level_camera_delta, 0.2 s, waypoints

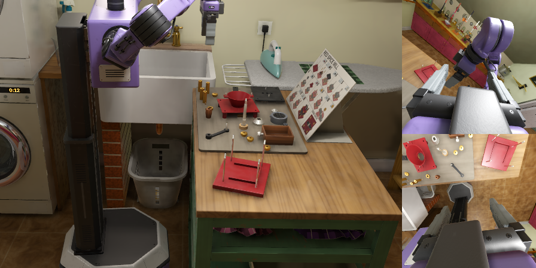R 42 429 1466, 0 100 0, 12 0 -99, 94. L 29 299 1559, 13 22 -97, -84 -49 -22, 94. Base. Camera 851, 2 48 88, 100 -4 0

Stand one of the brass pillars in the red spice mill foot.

R500500500 L460522525522522514500
